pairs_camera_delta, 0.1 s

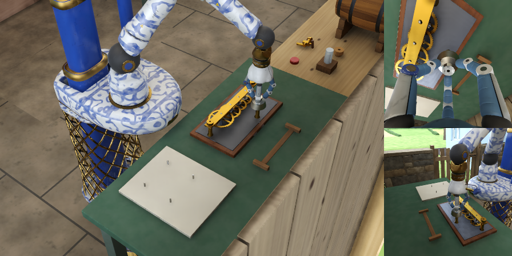R 239 -112 1745, 4 71 70, 77 43 -47, 35, tips 0 -25 147, 22 13 147, -22 12 146. Base. Camera 2094, -4 -71 -70

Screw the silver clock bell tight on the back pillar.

position x=+0 y=-1 z=+0 rotation rx=-0.7 ry=-18.2 rz=-17.9 grip=-1 thumb thumb_x=+0 thumb_y=+0 thumb_z=+0 index index_x=-1 index_y=+0 index_z=+0 middle middle_x=+0 middle_y=+0 middle_z=+0 | base forward=+0 left=+0 turn_left=+0.0
